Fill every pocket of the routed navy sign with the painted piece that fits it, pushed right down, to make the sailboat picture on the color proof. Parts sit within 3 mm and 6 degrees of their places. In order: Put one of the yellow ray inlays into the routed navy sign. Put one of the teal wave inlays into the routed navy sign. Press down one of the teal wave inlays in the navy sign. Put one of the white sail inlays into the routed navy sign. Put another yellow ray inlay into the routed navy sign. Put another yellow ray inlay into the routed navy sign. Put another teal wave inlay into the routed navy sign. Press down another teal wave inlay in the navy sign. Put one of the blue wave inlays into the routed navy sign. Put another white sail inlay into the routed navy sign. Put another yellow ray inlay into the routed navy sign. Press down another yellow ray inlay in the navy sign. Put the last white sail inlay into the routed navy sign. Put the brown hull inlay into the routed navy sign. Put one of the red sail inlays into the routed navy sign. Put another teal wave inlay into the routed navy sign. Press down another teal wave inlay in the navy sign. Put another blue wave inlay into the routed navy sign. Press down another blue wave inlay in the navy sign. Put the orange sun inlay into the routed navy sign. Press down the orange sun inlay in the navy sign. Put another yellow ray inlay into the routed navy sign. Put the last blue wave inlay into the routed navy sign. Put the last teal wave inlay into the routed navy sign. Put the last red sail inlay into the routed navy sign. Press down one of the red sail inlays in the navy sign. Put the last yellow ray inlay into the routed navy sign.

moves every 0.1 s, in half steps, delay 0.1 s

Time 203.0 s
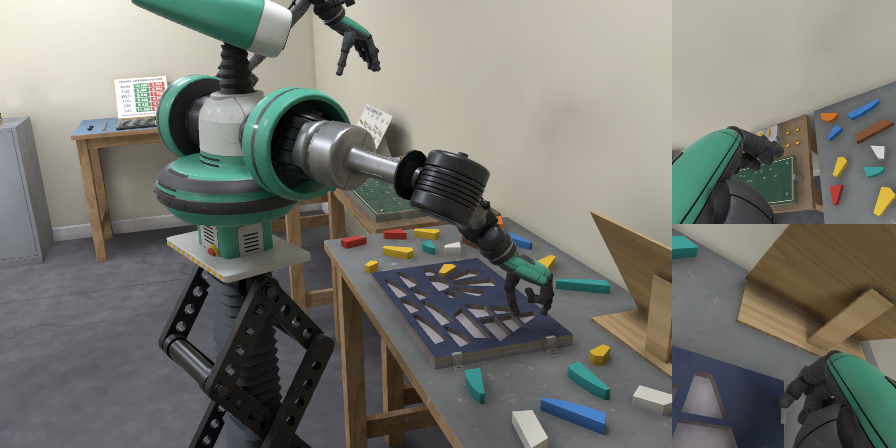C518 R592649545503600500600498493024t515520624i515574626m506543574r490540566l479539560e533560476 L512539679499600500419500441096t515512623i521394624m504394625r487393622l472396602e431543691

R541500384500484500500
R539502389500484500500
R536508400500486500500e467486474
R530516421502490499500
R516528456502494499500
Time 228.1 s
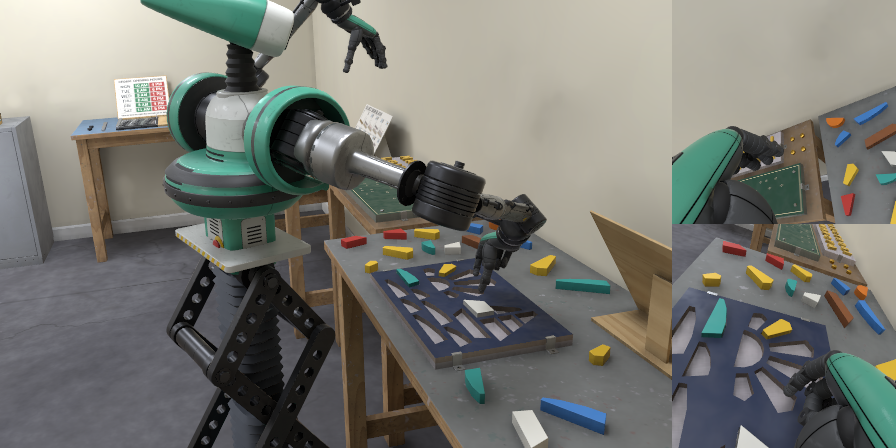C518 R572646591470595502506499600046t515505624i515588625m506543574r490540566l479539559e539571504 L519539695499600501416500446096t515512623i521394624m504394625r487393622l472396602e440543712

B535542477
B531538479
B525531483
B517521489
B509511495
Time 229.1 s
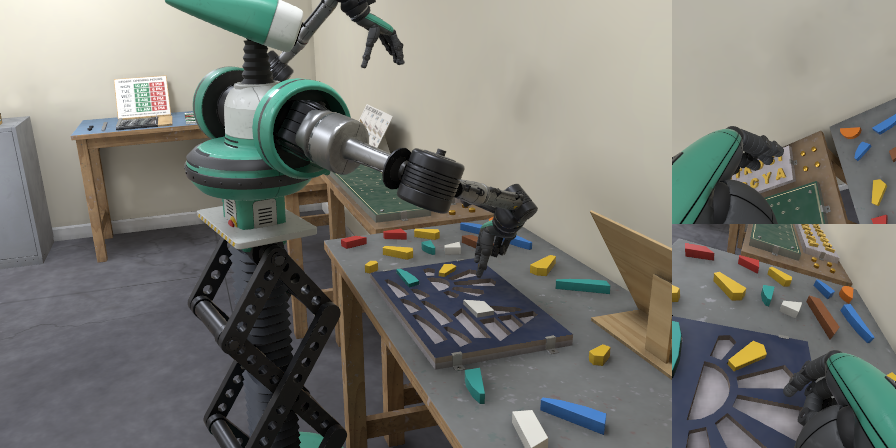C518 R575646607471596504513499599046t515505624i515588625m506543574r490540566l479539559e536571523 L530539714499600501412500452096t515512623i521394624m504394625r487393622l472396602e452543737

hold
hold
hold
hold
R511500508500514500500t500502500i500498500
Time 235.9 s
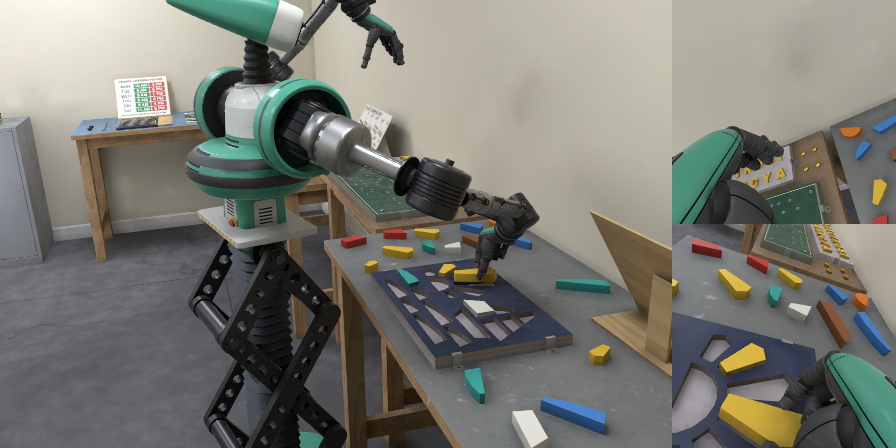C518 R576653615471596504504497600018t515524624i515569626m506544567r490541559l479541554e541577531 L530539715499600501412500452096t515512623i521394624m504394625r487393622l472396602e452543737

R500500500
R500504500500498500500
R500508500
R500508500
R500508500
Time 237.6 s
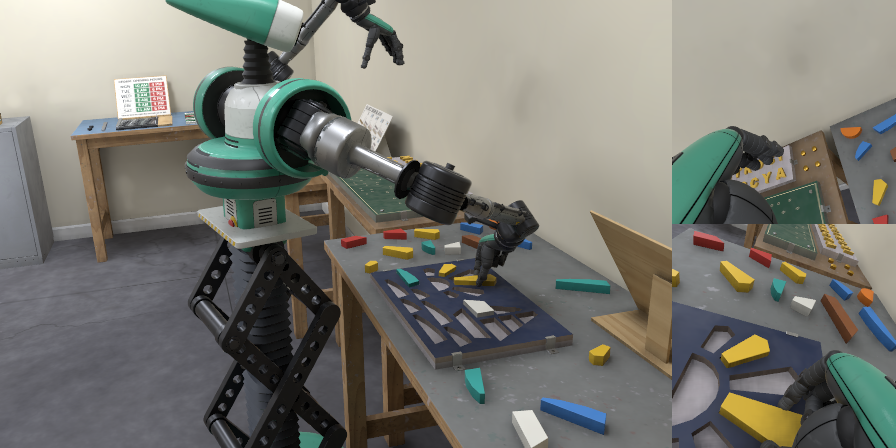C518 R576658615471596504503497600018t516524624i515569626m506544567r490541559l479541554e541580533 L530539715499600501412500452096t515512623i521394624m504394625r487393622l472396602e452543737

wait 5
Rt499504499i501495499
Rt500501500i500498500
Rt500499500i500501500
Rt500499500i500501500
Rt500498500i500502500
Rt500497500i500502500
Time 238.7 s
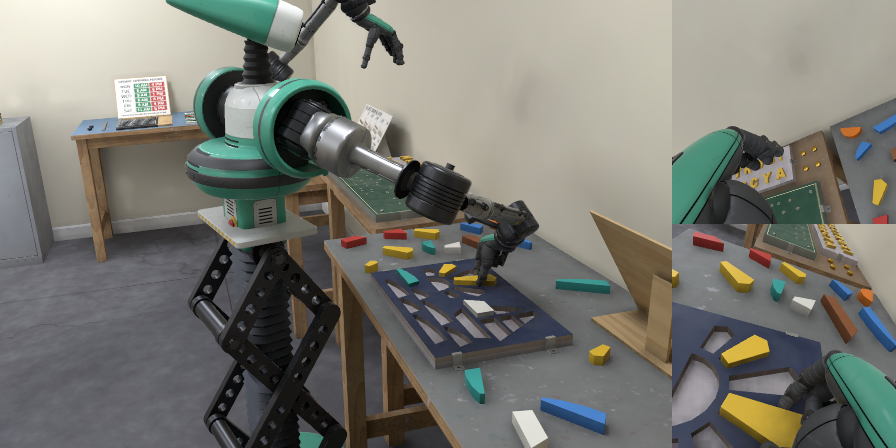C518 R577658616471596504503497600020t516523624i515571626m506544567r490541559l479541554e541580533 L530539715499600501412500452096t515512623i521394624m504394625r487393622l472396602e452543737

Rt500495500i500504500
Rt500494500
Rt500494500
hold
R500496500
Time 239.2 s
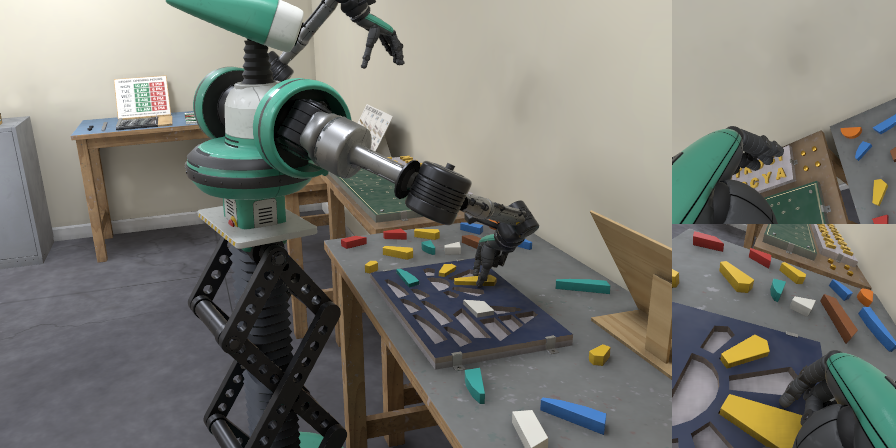C518 R577658616471596504503497600027t516518624i515575626m506544567r490541559l479541554e541580533 L530539715499600501412500452096t515512623i521394624m504394625r487393622l472396602e452543737

R499478498500502500500
R502460495500508500500t499503500i500496499m500499508r500499507l500498506
R511458477500528500500t499505500
R519466457500552500500t499505500i500497500
R524480444502566499500i500497500m500500501r500500501
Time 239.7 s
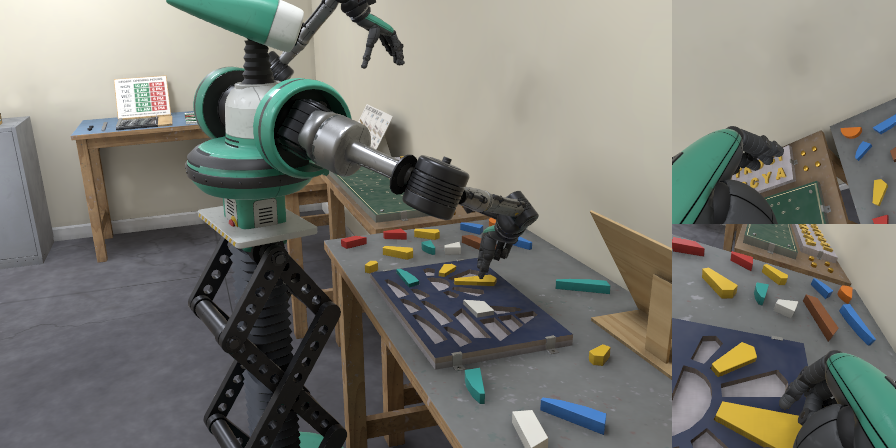C518 R579650611472596509525498597022t515520624i515572625m506543574r490540566l478539559e537573524 L530539715499600501412500452096t515512623i521394624m504394625r487393622l472396602e452543737

R525492443502570499500t500504499i500495499m500500497r500500498l501501498
R524500444500570500500t500500501i500499500m500501500r500500501l501500500
R524500448500566500500t500501500i500502500r500500501
R520500455500560500500m500500502l500500501
R516500459500554500500
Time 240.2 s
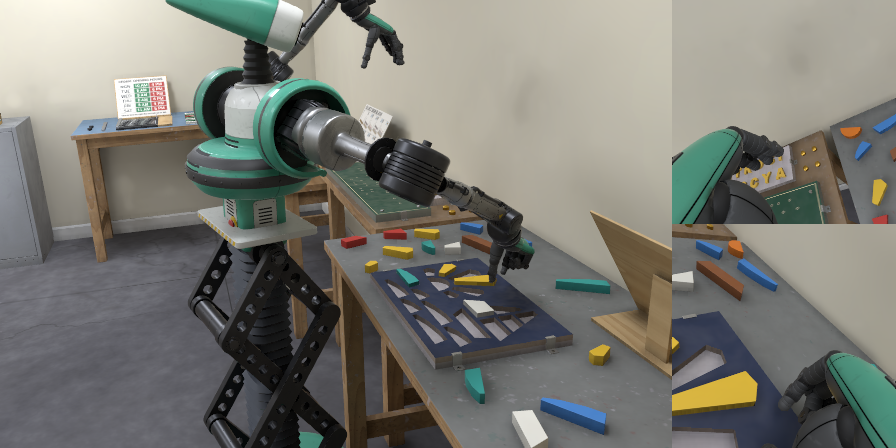C518 R585649598483596523573497568020t515522624i515571625m506544574r490540566l479539559e529565514 L530539715499600501412500452096t515512623i521394624m504394625r487393622l472396602e452543737

R516500461500552500500
R519500457500552500500
R522498454500554500500
R525498450500558500500
R529498441499566498500
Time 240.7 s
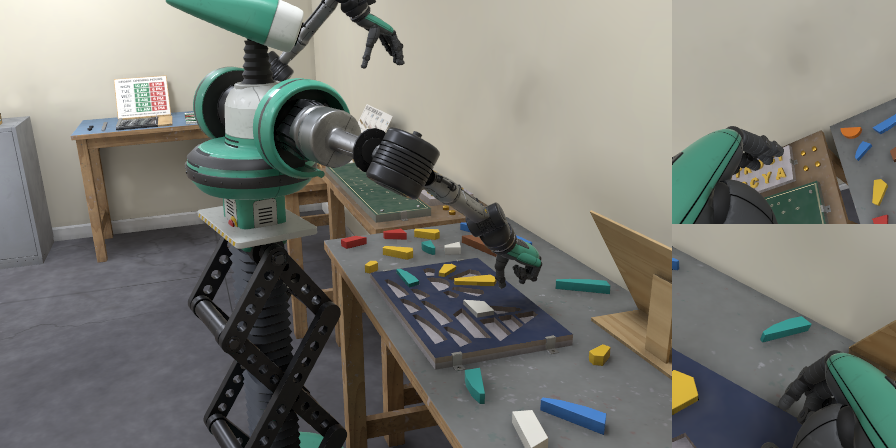C518 R590649586495596528597498525020t515523624i515572625m506543574r490540566l479539559e524560510 L530539715499600501412500452096t515512623i521394624m504394625r487393622l472396602e452543737

R535498430499572498500
R540498418501574497500
R546500408500572500500
R551500399500566500500
R554500391500558500500
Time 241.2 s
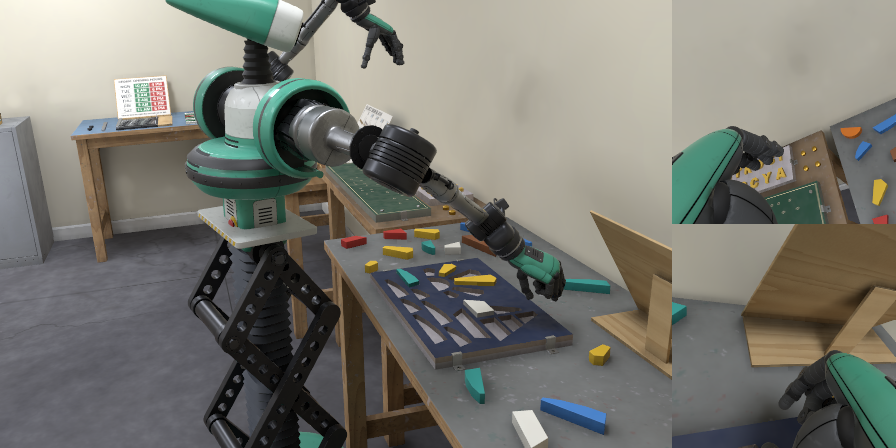C518 R603649562515596524590497456020t515523624i515572625m506543574r490540566l479539559e522559509 L530539715499600501412500452096t515512623i521394624m504394625r487393622l472396602e452543737

R556500388498548501500
R555502393498538501500
R548508403498534501500
R538516423500526500500
R521528456499514498500
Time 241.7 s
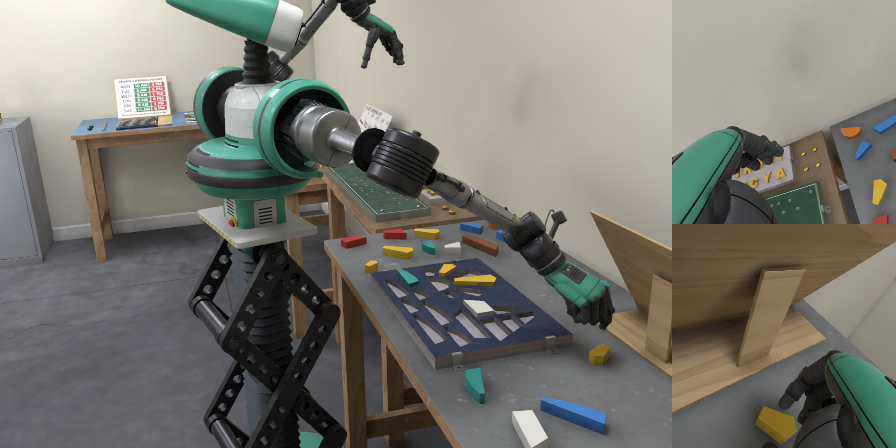C518 R616651534522596517568497427020t515523624i515572625m506543574r490540566l479539559e524561510 L530539715499600501412500452096t515512623i521394624m504394625r487393622l472396602e452543737

R507530483497506499500
R501518497
R500504500
hold
hold
hold
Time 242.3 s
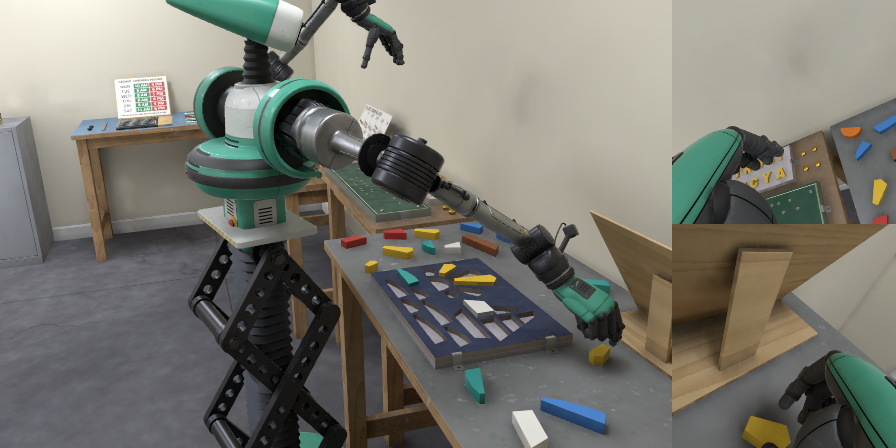C518 R617655532523596516566496425020t515523624i515572625m506543574r490540566l479539559e526563511 L530539715499600501412500452096t515512623i521394624m504394625r487393622l472396602e452543737

hold
R501498502
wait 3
R500514500
R500528500t500502500i500499500
R500532500i500498500
R500526500t500503500m500500498r500500498l500500498
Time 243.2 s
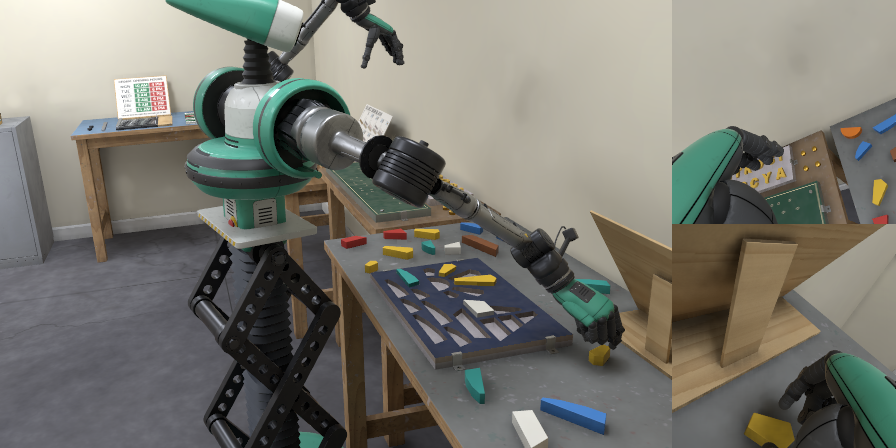C518 R618659532523596516567496425019t515523624i515571625m506543574r490540566l479539559e527566513 L530539715499600501412500452096t515512623i521394624m504394625r487393622l472396602e452543737

R500514500t500503500i500497500m499500500r501500500l501500500
R499504498t500503500i500497500r500500501l500500501
Rt500503500i500497500m500500501r500500501
Rt500503500i500496500
Rt500503500
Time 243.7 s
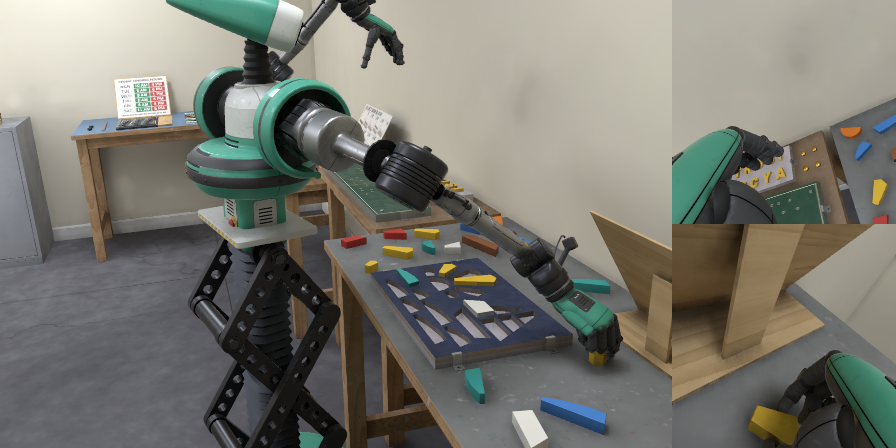C518 R618662532523596516567496425013t516528624i516568625m506543574r490540566l478539560e527567513 L530539715499600501412500452096t515512623i521394624m504394625r487393622l472396602e452543737

Rt500503500i500496500
Rt499500500i500499500
R500496500t500502499i500498499m500500498r500500498l501500498
R500474500t500503499i500496499r500500497
R498450505502498499500m500500497l501500497
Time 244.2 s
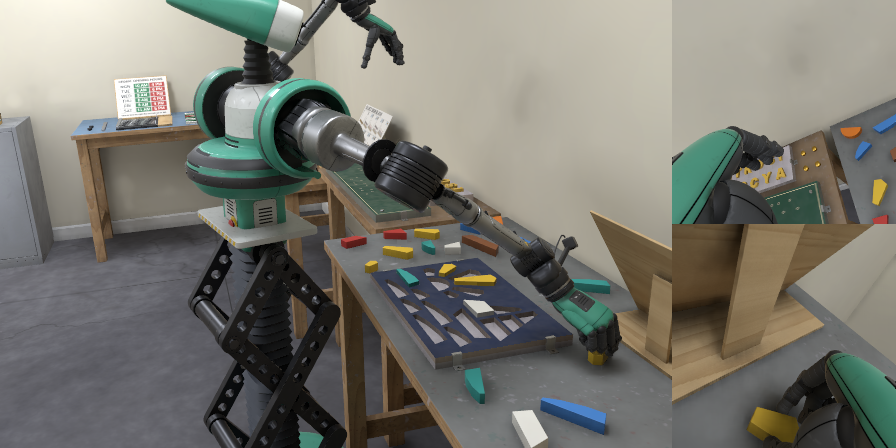C518 R618660532523596516566496425011t515529624i515566625m506543573r490540565l479539558e527566513 L530539715499600501412500452096t515512623i521394624m504394625r487393622l472396602e452543737

R488440535502486499500r500501498
R475444568500472500500m500500498r500501498
R464466595498458501500
R460488613501450502500
R457500621501444502500
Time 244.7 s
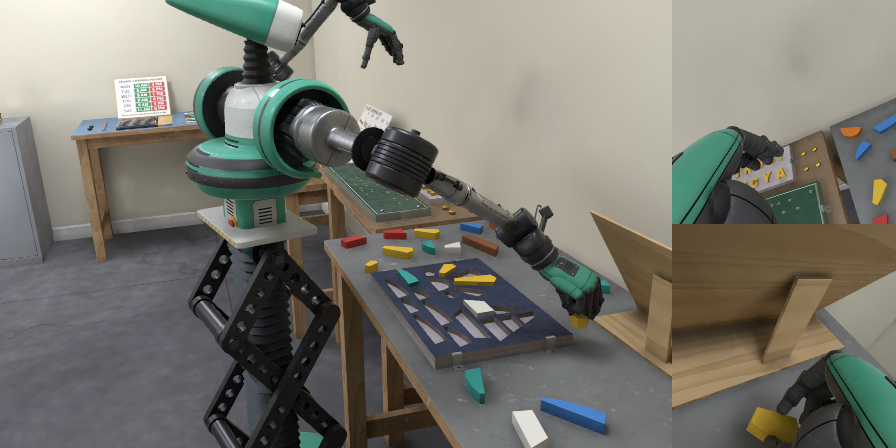C518 R611648552517596522585496447010t515529624i515565625m507543570r490541562l479539557e523559509 L530539715499600501412500452096t515512623i521394624m504394625r487393622l472396602e452543737

R455500618500440500500
R454500610500434500500
R455500598503428501500
R455500586503426501500
R458500574502428499500
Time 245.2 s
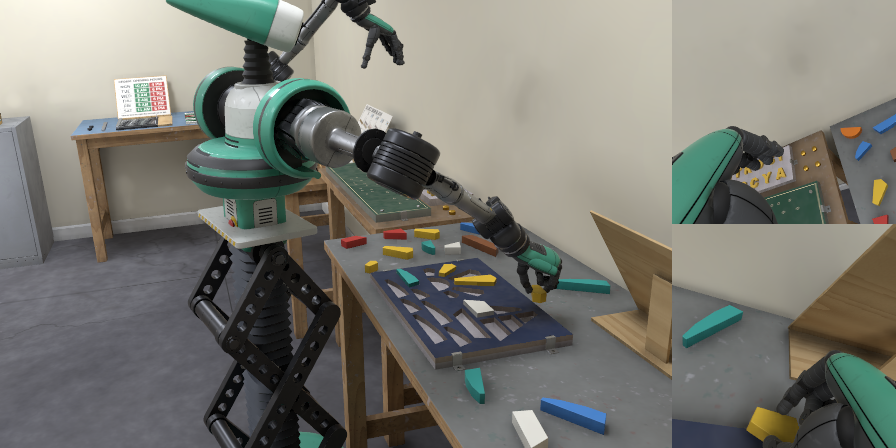C518 R598649581501596528600497508010t515529624i515565625m507543570r490541562l479539557e524561510 L530539715499600501412500452096t515512623i521394624m504394625r487393622l472396602e452543737

R463500561500434500500
R470500548500442500500
R472500543503446501500
R473498540503448501500e514510511
R474498537500446500500e519510515
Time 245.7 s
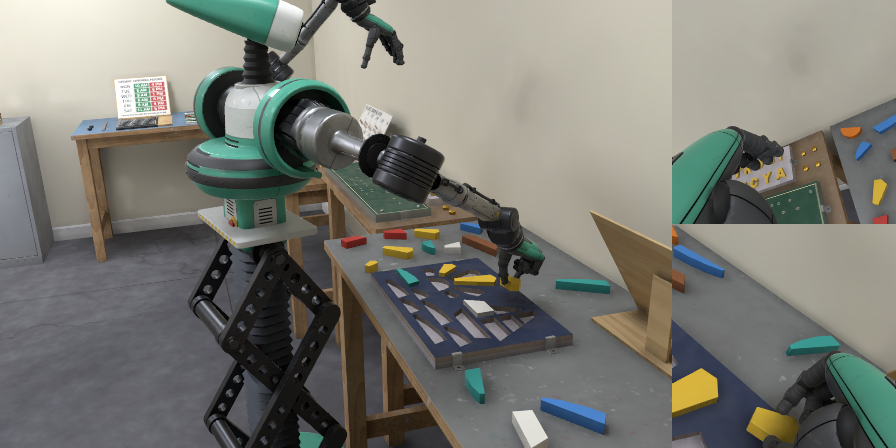C518 R589649594486596525581497559010t515529624i515565625m507543570r490541562l479539557e527563512 L530539715499600501412500452096t515512623i521394624m504394625r487393622l472396602e452543737

R471498541499442498500e524514522
R463500547500434500500
R462500550500428500500
R461500548501424502500
R460498546501424502500
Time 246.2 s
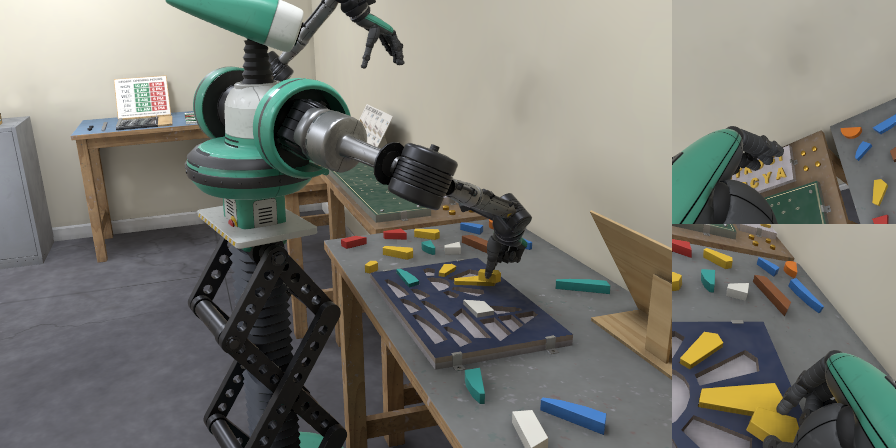C518 R579649606474596512531497595010t515529624i515565625m507543570r490541562l479539557e535570521 L530539715499600501412500452096t515512623i521394624m504394625r487393622l472396602e452543737

R460498546500426500500
R459500544500426500500
R459500544500426500500
R459500544500426500500e538522577
R459500544500426500500e536516583
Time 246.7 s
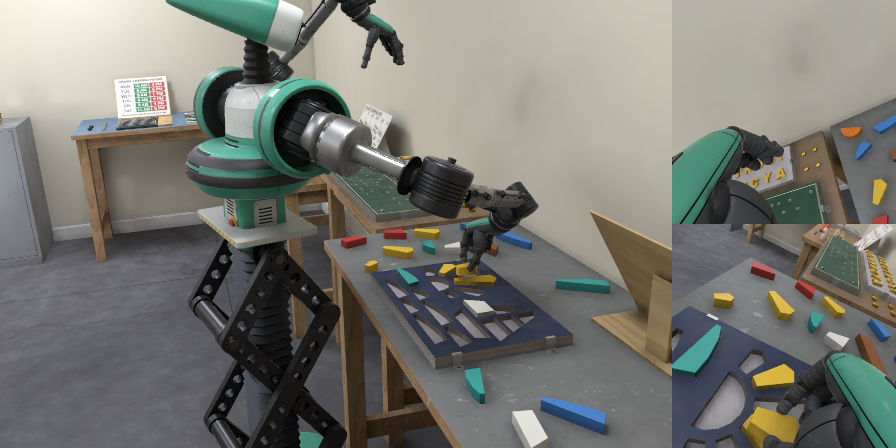C518 R568649618472596493462496592010t515529624i515565625m507543570r490541562l479539557e545578538 L530539715499600501412500452096t515512623i521394624m504394625r487393622l472396602e452543737

R459498543498426501500e532514587
R459498543498426501500e524514591
R457500543500426500500e519510593
R457500543499426498500
R458500541499428498500
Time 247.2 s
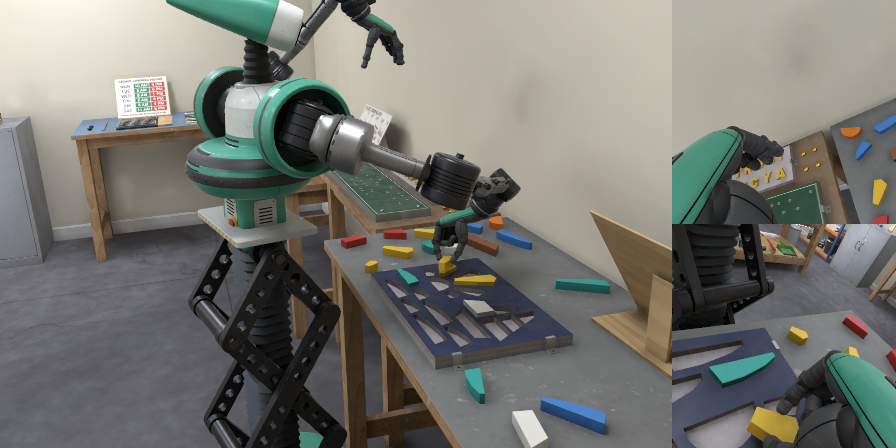C518 R557649629484596477411496546010t515529624i515565625m507543570r490541562l479539557e551582562 L530539715499600501412500452096t515512623i521394624m504394625r487393622l472396602e451543737

R460502537498434501500
R468510531498446501500
R478522520500464500500
R488524508500482500500
hold
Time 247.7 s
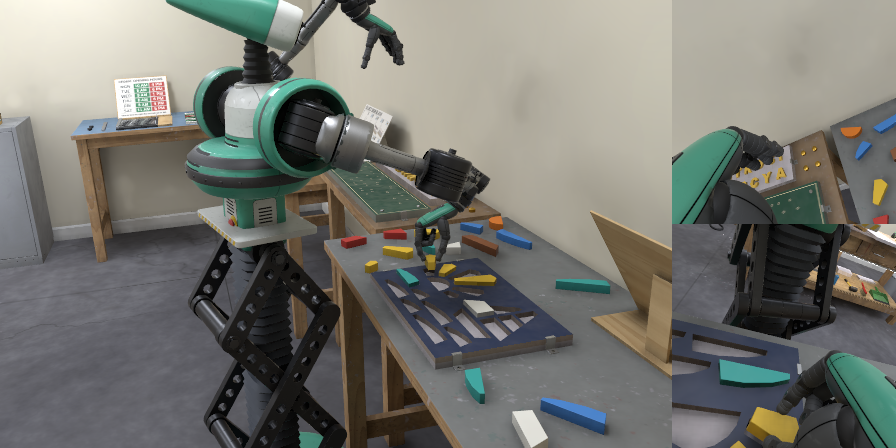C518 R550652636494596472400495505010t515529624i515565625m507543570r490541562l479539557e550584578 L530539715499600501412500452096t515512623i521394624m504394625r487393622l472396602e452543737

R498502501
R500500500
hold
R498502501497498499500
R496506502491492500500
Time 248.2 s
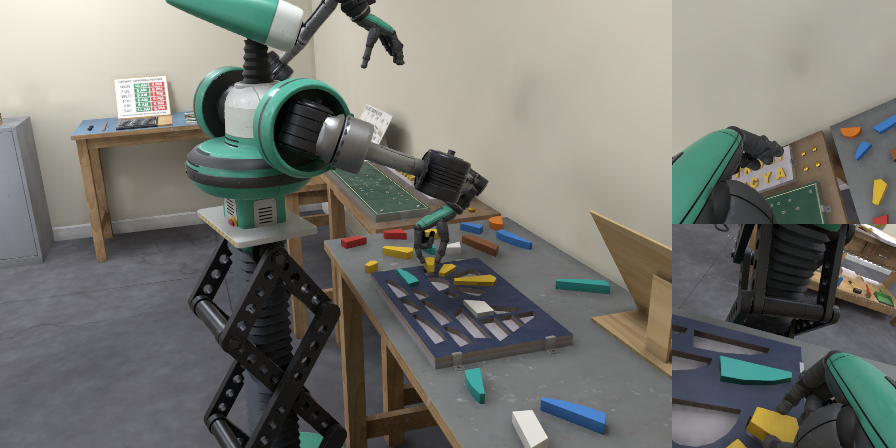C518 R550653636495596471400496504010t515529624i515565625m507543570r490541562l479539557e550584579 L530539715499600501412500452096t515512623i521394624m504394625r487393622l472396602e451543737

R496508502488490503500
R498508501
R498510501
R500512500
R500510500
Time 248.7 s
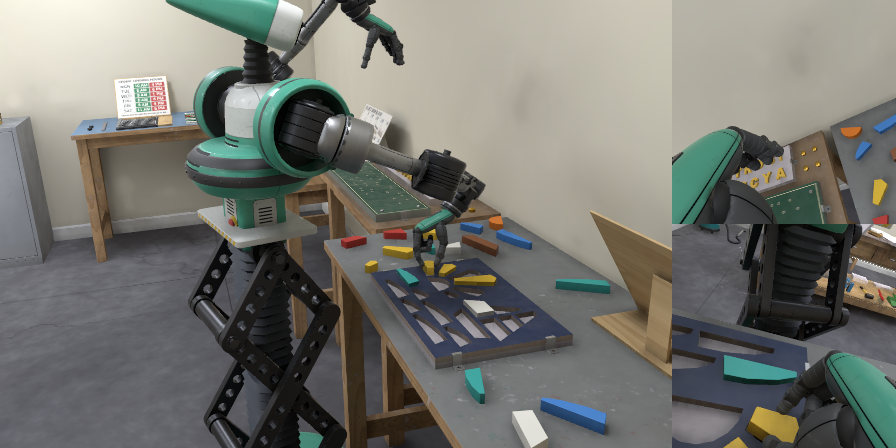C518 R550656636494594466400494500011t516529624i515565625m507543570r490541562l479539557e549586584 L530539715499600501412500452096t515512623i521394624m504394625r487393622l472396602e452543737

R498510501
R498512501
R498512501
R498508501
hold
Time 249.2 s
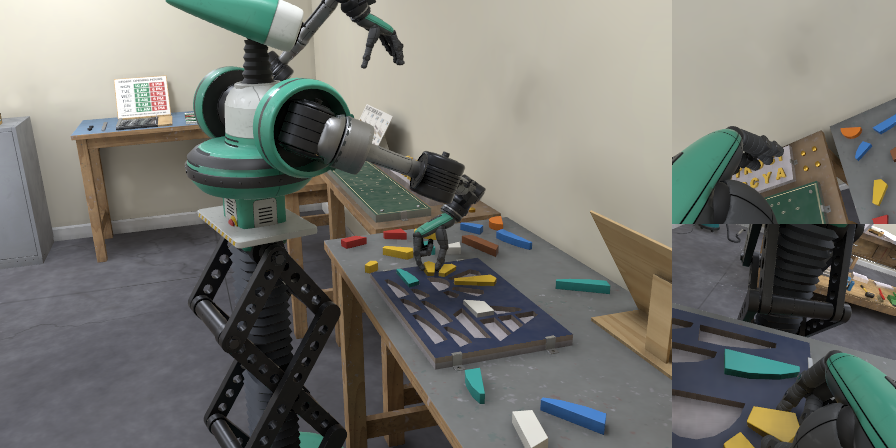C518 R550658636495594466400494500011t518528624i515565625m507543570r490541562l479539557e548587585 L530539715499600501412500452096t515512623i521394624m504394625r487393622l472396602e452543737

Rt496504500i500498500l500501499
R500500500500500500500
hold
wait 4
R497500499
R497498499
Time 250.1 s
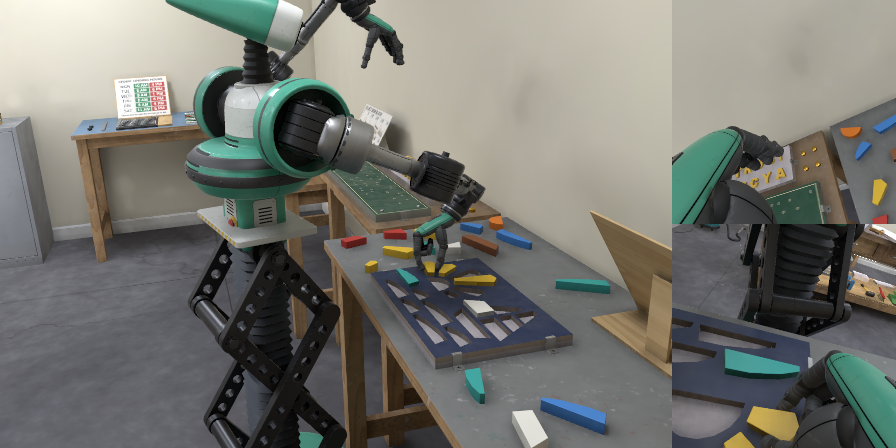C518 R550657636495594466400495500011t517528625i515565626m507543570r490541562l479540556e548586584 L530539715499600501412500452096t515512623i521394624m504394625r487393622l472396602e451543737

R500498500500502500500
R500500500500504500500
R499500498500504500500
hold
R498504501
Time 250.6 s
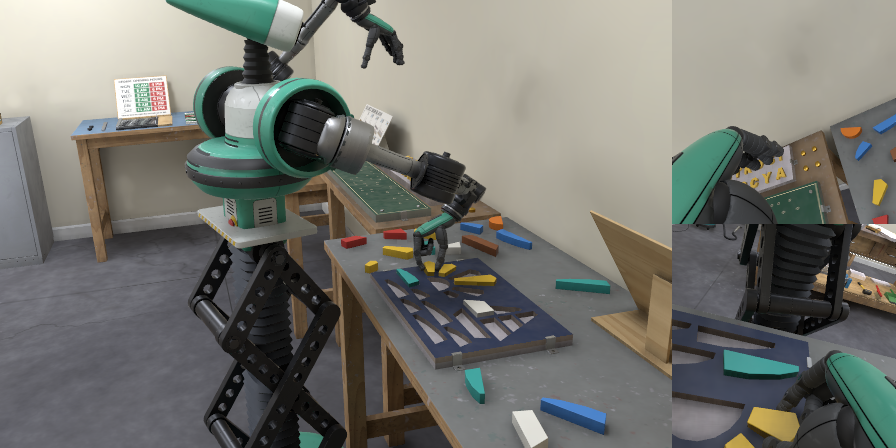C518 R550657636495594466400495502011t515528625i515565626m507543570r490541562l479540556e548586583 L530539715499600501412500452096t515512623i521394624m504394625r487393622l472396602e451543737

R498506501
hold
hold
R497502499
R497500499
R499500498500502500500
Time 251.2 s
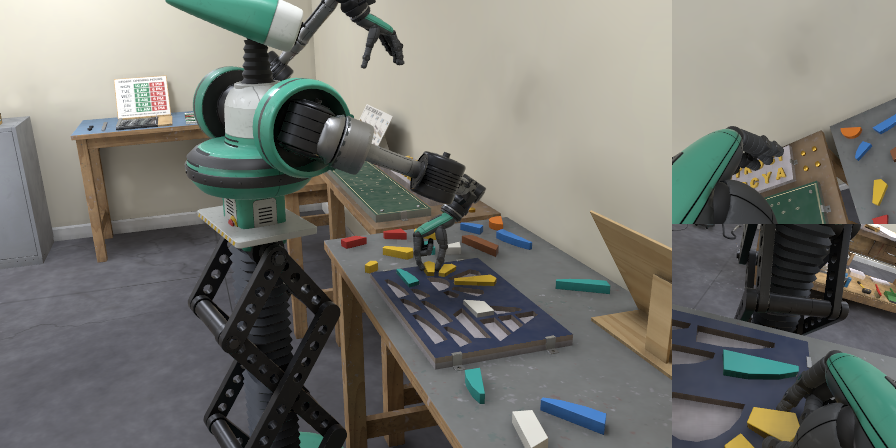C518 R550657636495594466400495502011t515528625i515565626m507543570r490541562l479540556e548586583 L530539715499600501412500452096t515512623i521394624m504394625r487393622l472396602e451543737

R499500498500504500500
hold
hold
R500504500
R500506500
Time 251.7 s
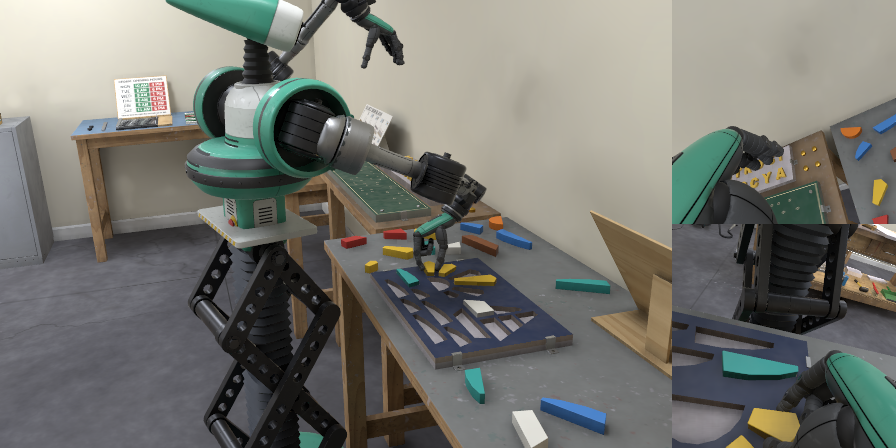C518 R550657636494594466400495504011t514528625i515565626m507543570r490541562l479540556e548587583 L530539715499600501412500452096t515512623i521394624m504394625r487393622l472396602e451543737

hold
hold
hold
R499488498
R499472498498500501500
R499472503487502495500t501504499
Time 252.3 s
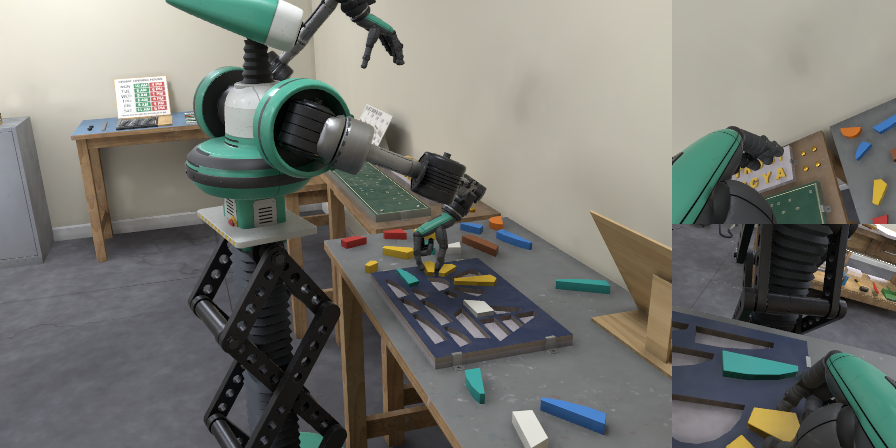C518 R550656635494594466400495504011t514528625i515565626m507543570r490541562l479540556e549586582 L530539715499600501412500452096t515512623i521394624m504394625r487393622l472396602e451543737

R496486506477504489500
R495502509475504490500
R497510508478502491500
R500510504486500494500
hold
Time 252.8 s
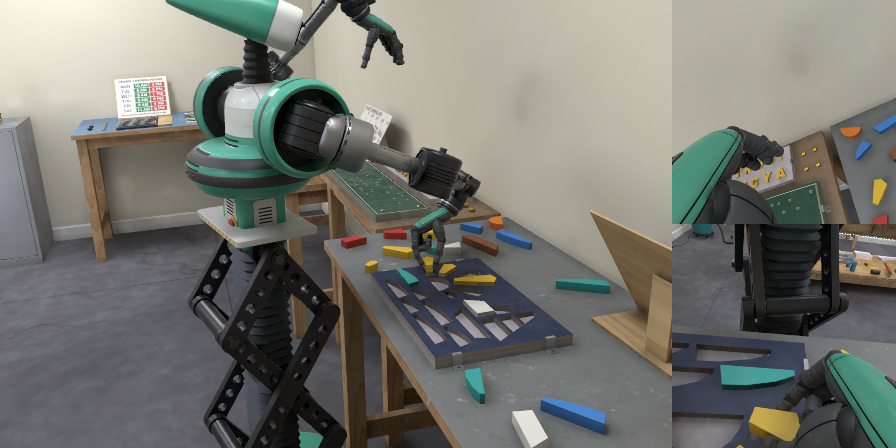C518 R549654637500586449400504506011t515529624i515566626m507543570r490541562l479540556e547586591 L530539715499600501412500452096t515512623i521394624m504394625r487393622l472396602e451543737

R499500498500500500500
hold
hold
hold
R500502500498498501500
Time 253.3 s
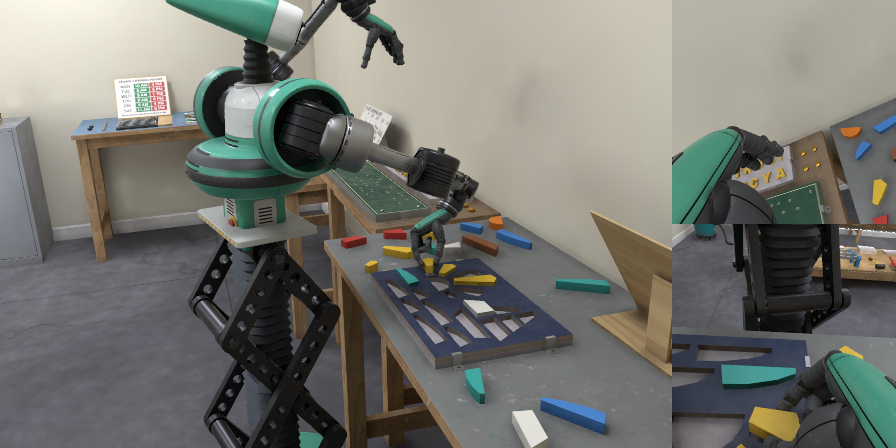C518 R550654636500586449400504506011t515529624i515566626m507543570r490541562l479540556e547586591 L530539715499600501412500452096t515512623i521394624m504394625r487393622l472396602e451543737

R502506499495496504500
R502508499496496506500
R500506500
R500506500
R500508500
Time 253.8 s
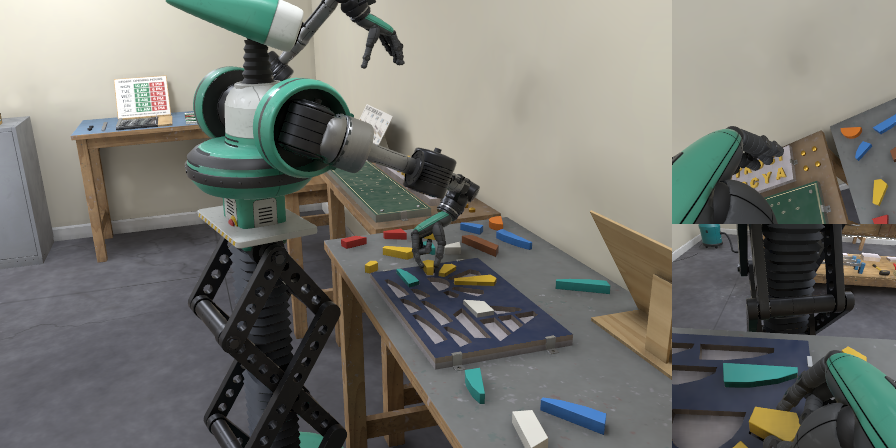C518 R550656636499585447400501504011t515529624i515566626m507543570r490541562l479540556e545587594 L530539715499600501412500452096t515512623i521394624m504394625r487393622l472396602e451543737

R500510500
R500512500
R500510500
R500508500
R500500500
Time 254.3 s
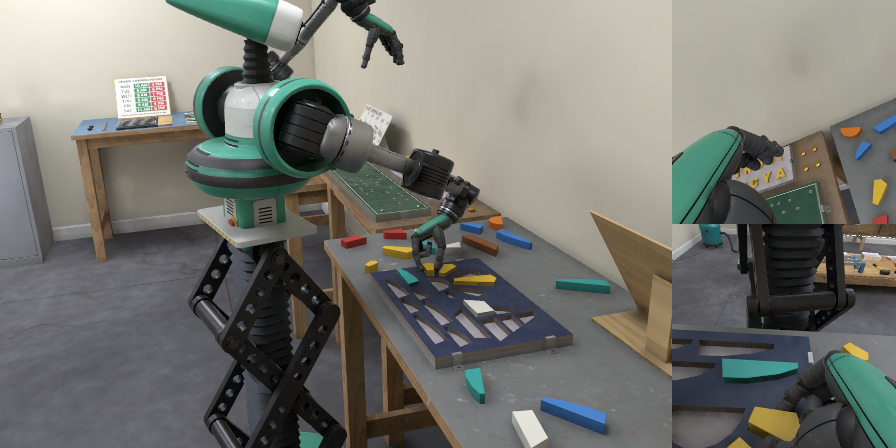C518 R550658636499585447400501504011t515528625i516565626m507543570r490541562l479540556e544587595 L530539715500600501412500452096t515512623i521394624m504394625r487393622l472396602e451543737

hold
hold
hold
hold
hold
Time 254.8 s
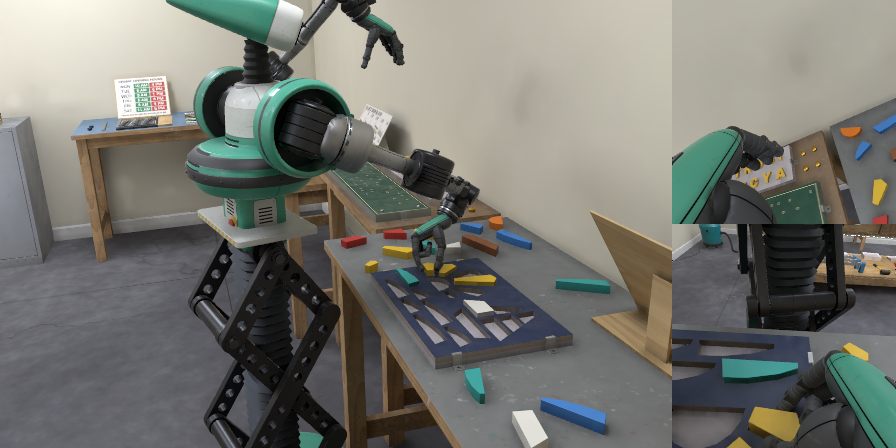C518 R550658636499585447400501504011t515529624i515565626m507543570r490541562l479540556e545587595 L530539715499600501412500452096t515512623i521394624m504394625r487393622l472396602e451543737

Ri500498499
Rt500501500i500499500
Rt500499500i500501500
Rt500498500
Rt500498500i500502500
Rt500497500i500503500
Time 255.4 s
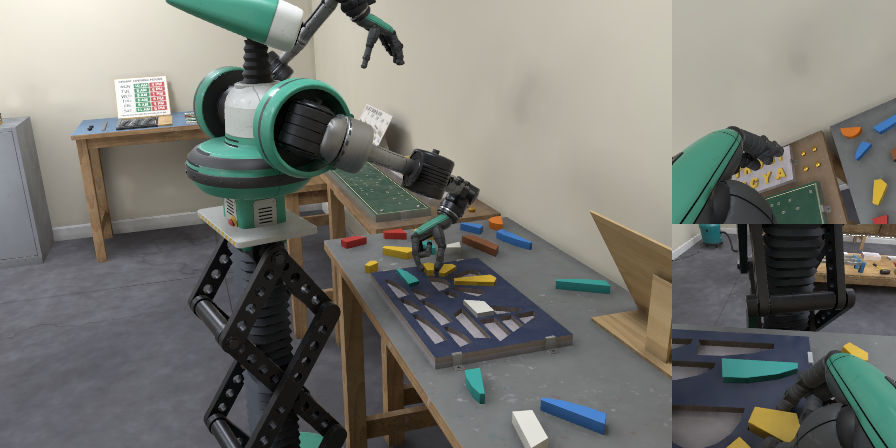C518 R550658636499585447400501504012t515527625i516566626m507543570r490541562l479540556e545587595 L530539715499600501412500452096t515512623i521394624m504394625r487393622l472396602e451543737

Rt500495500i500506500
Rt500495500i500507500m500500502r500500502l500500502
Rt499495500i499506500
Rm500500503
R502498499m500500503r500500502l500500501
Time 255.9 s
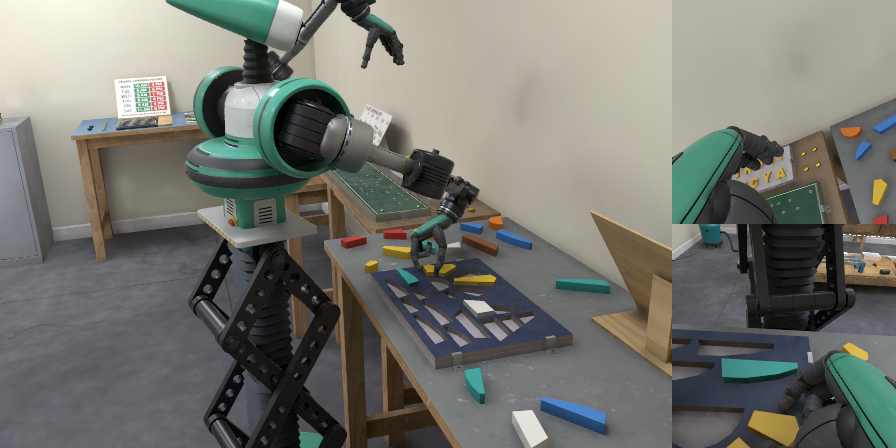C518 R550658636499585447400501504019t515524624i516572625m507543571r490541563l479540557e545587595 L530539715499600501412500452096t515512623i521394624m504394625r487393622l472396602e451543737

R502486499t500496500i499501500l500500501
R502474499t500500501i500499500r500499502l500499502
R500478500t500504500i500495500
hold
R499498498t500506500i500495500
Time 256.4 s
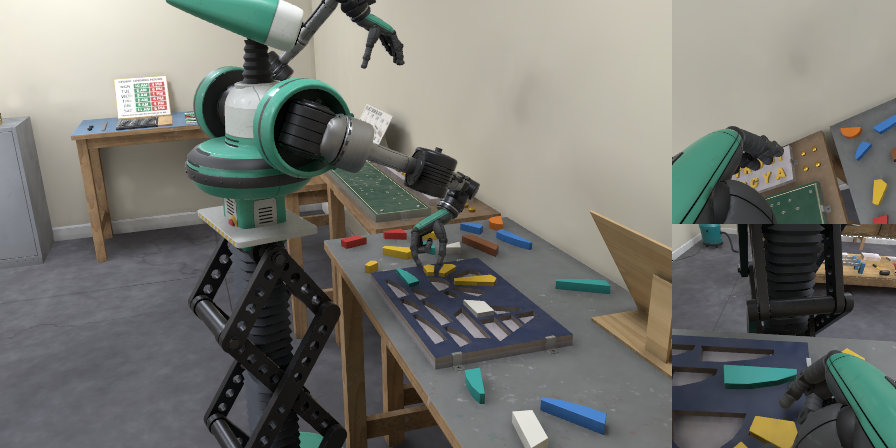C518 R550654636499585447400501504020t515523625i515572625m507543574r490540566l478539559e546586593 L530539715499600501412500452096t515512623i521394624m504394625r487393622l472396602e451543737

Rt500505500i500495500
Rt500504500i500495500
Rt500505500i500495500
Rt500504500i500495500
Rt500505500i501495500
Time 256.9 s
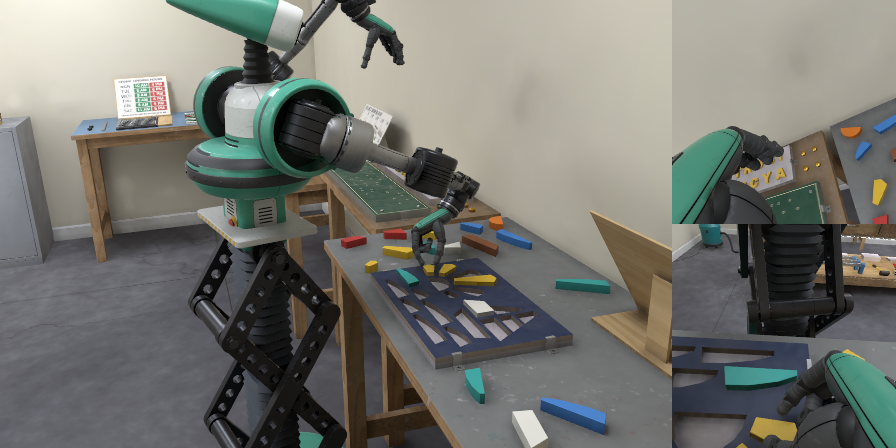C518 R550654636499585447400501504007t515531625i515564626m507543574r490540566l478539560e546586593 L530539715499600501412500452096t515512623i521394624m504394625r487393622l472396602e451543737

Rt500505500i501494500
Rt500501500i500498500
Rt500504499i500496499m500500499r500500499l501500499
R500500500t500502500i500498500m500501500r499500500l501500500
R500504500t500504499i500496499m500500499r500500499l500500499
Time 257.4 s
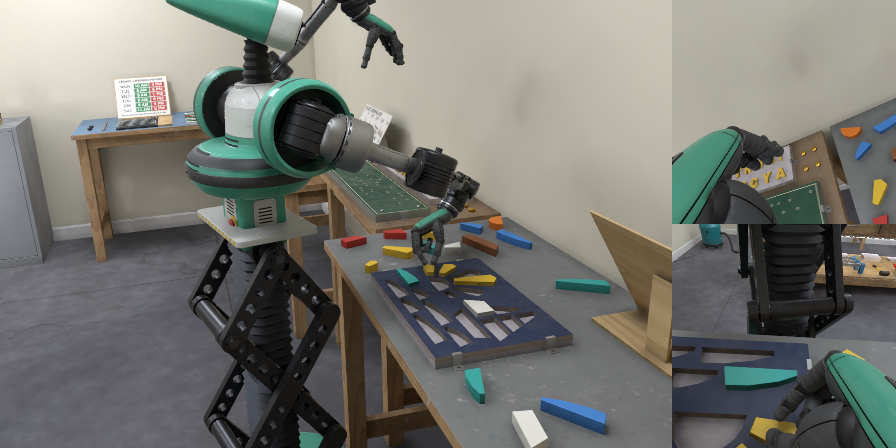C518 R550654636499585447400501504000t515537624i516557625m507543574r490540565l479539559e546586593 L530539715499600501412500452096t515512623i521394624m504394625r487393622l472396602e451543737

R500510500i500497499m500500498r500500498l500500498
R500510500t500499500i500500501m500500501r500500501l500500501
R500508500t500498501i500501501l500500501
hold
Rt499498501i500502500
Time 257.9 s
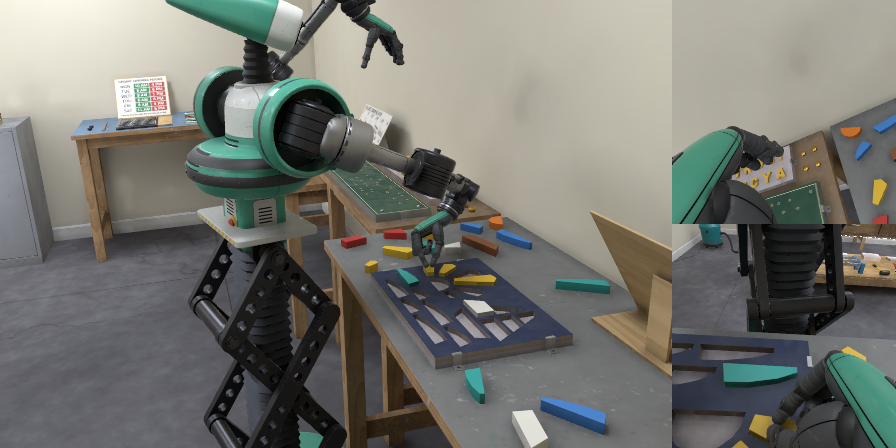C518 R550655636499585447400501504000t516539624i517555625m507544575r490540566l478539560e545587594 L530539715500600501412500452096t515512623i521394624m504394625r487393622l472396602e451543737

Ri499502500
Ri499503500
Rt498497500
R499490498
R499472498t497496501
R502456499t499499500i500500501e515474486
R500452500t500501500i500499500e519466489
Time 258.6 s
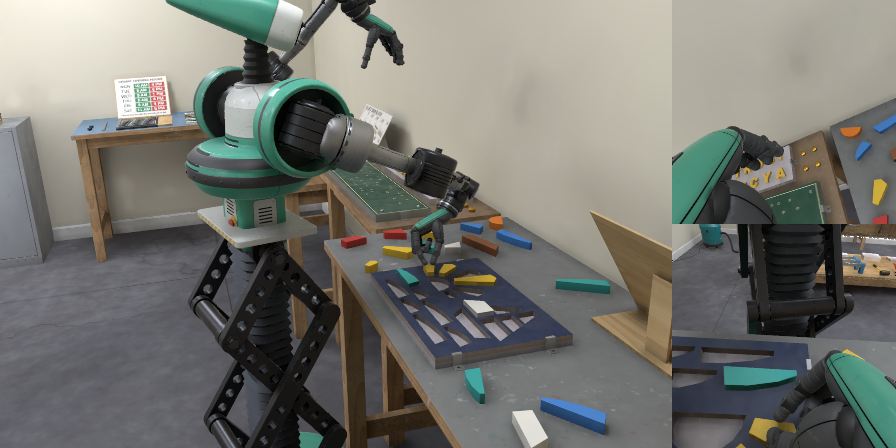C518 R550652636499585447400501504000t514536625i516558625m507544575r490540566l478539560e547584592 L530539715499600501412500452096t515512623i521394624m504394625r487393622l472396602e451543737

R500466500e513476494
Rt501501500
hold
hold
hold
